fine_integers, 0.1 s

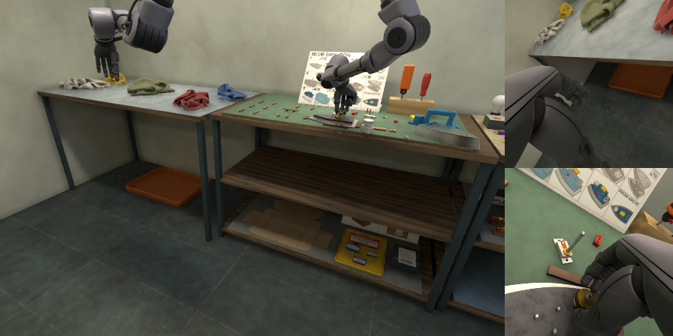R 202 -426 835, -1 0 -100, 31 -95 0, 31, tips 15 24 125, 22 70 125, 5 69 125, -11 40 66, -27 38 60. L 592 425 985, 0 0 -100, -100 0 0, 96, tips 15 12 123, 26 -105 124, 5 -106 125, -16 -106 122, -40 -102 103. Base. Camera -694 491 1141, 80 -43 -43, -47 -88 1
20214,-42620,83493,31018,4927,-175,3056,1514,2388,12462,2249,6954,12539,500,6935,12530,-1128,3981,6591,-2708,3780,5985,59209,42517,98464,22211,-22206,0,9600,1504,1197,12309,2592,-10542,12444,500,-10618,12530,-1612,-10634,12168,-3972,-10202,10318,0,0,0

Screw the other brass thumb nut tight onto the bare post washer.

20139,-42620,83590,29034,12053,10,3066,1523,2398,12463,2293,6956,12538,500,6959,12526,-1134,3981,6602,-2709,3780,5996,59225,42507,98483,22216,-22214,2,9600,1500,1196,12309,2592,-10542,12444,500,-10618,12530,-1612,-10634,12168,-3972,-10202,10319,1,0,0
